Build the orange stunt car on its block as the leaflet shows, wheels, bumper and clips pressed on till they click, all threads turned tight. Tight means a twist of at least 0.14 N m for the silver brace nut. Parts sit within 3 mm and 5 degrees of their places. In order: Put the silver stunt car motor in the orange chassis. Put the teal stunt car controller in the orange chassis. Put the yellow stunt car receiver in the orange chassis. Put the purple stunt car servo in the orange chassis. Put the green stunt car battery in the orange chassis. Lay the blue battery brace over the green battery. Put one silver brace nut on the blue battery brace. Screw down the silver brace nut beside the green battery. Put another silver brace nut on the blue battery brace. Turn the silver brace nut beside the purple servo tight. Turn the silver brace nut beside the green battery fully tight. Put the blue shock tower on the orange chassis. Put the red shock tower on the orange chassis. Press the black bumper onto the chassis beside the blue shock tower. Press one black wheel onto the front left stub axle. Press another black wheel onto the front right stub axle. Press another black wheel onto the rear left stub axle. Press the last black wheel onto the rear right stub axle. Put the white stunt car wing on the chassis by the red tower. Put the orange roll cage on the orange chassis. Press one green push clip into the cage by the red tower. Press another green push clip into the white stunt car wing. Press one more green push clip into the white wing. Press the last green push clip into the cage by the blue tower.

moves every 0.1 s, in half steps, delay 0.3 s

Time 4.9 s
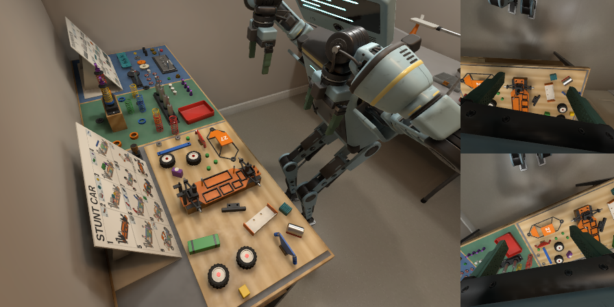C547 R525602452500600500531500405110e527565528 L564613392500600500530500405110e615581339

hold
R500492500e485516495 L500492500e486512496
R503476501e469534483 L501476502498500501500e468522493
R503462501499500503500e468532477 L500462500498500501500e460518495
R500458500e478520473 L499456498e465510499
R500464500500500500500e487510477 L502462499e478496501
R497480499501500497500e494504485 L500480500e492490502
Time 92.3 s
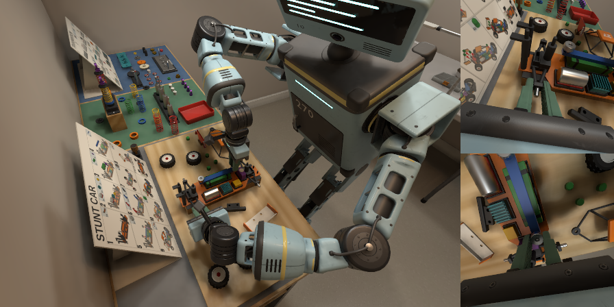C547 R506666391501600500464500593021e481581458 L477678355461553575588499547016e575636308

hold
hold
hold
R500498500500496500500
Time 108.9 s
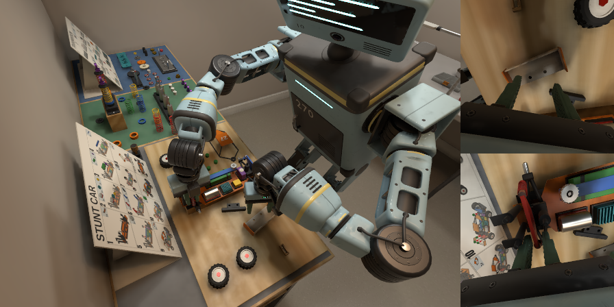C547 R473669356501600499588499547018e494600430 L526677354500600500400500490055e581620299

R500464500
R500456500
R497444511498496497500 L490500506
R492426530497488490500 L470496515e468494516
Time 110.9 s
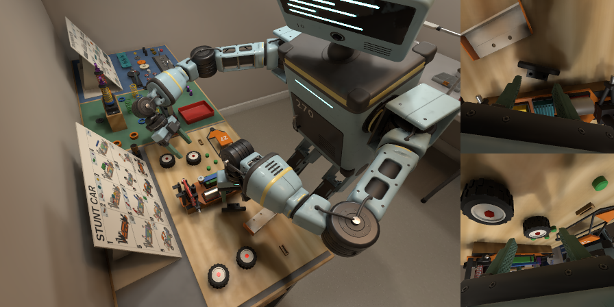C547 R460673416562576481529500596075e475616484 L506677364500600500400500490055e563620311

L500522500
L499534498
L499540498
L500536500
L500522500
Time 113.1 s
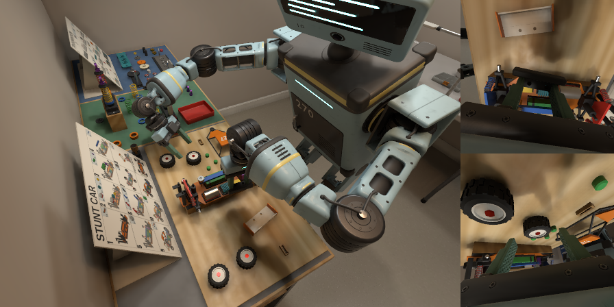C547 R460673416562576481529500596075e475615484 L509661370500600501411500455043e561613312

R500502500 L532482551502410499500e482462517
L531494549502408499500e481478520
L532506548500408500500e481496520
L532514548500410500500e478504526
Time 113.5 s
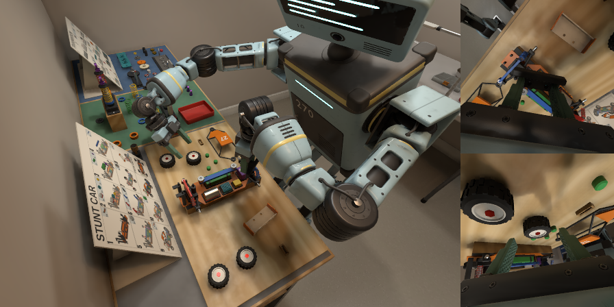C547 R460673416562576481529500596075e475615484 L516651381500600501458500409043e557608315

L523544540502428499500
L515586526502454499500
L507592512500476500500
L503572505
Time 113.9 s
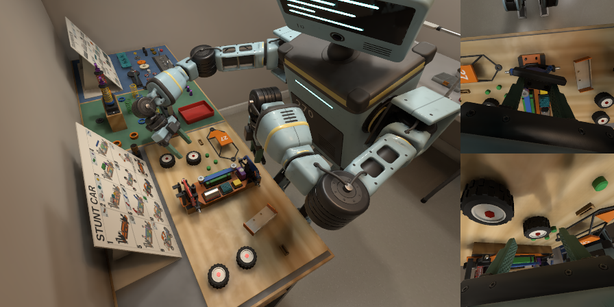C547 R460673416562576481529500596075e475615484 L523651391500600500518501402043e552605320

L501540502
L500516500
hold
hold
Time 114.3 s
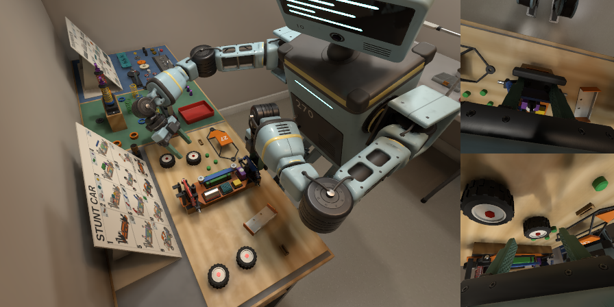C547 R460673416562576481529500596075e475615484 L526669396500600501547501412043e551616322

L498500501501500502500
L498502501500498504500
L498508501
L500510500
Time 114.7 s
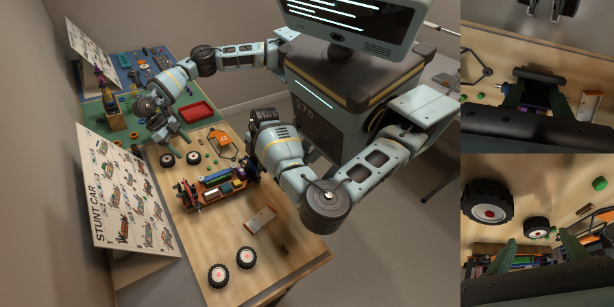C547 R460673416562576481529500596075e475615484 L526671396500600501547501412043e552617322

L500512500
L500514500
L500516500
L500518500
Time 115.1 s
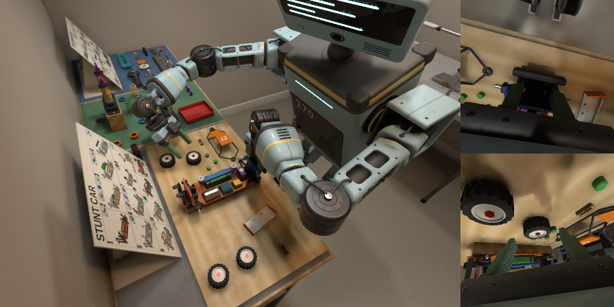C547 R460673416562576481529500596075e475615484 L525673396498600501548502412043e552618322

L500518500
L500518500
L500520500e499504503
L500526500
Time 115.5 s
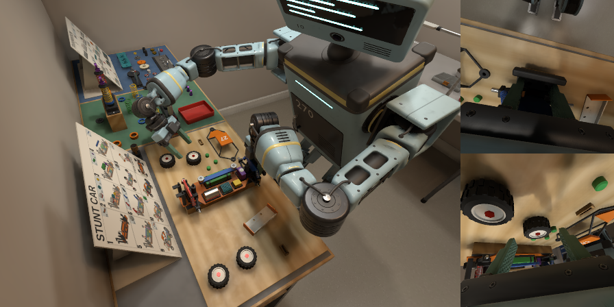C547 R460673416562576481529500596075e475615484 L525676396498600501547502412043e552620322

L500528500
L500526500
hold
hold
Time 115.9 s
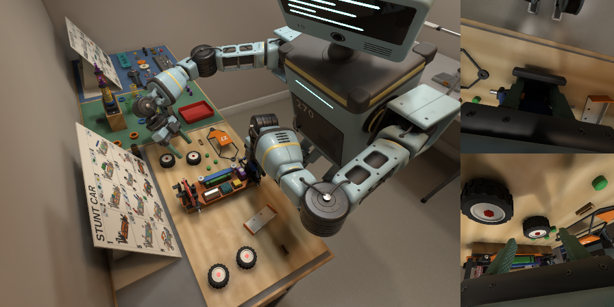C547 R460673416562576481529500596075e475615484 L525677396498600501547502412043e552620322

L500516500
L500508500
L500500500
L500496500
L500494500
hold
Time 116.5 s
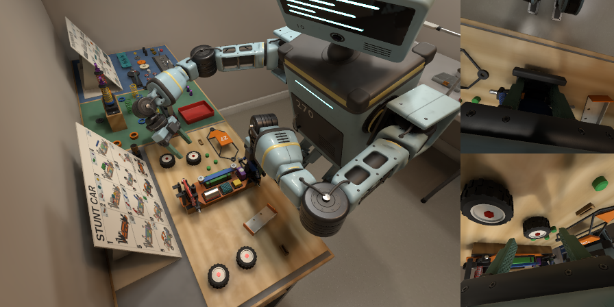C547 R460674416562576481529500596075e475616484 L525677396498600501547502412043e552620322

hold
hold
L501496502500500500510
hold
hold
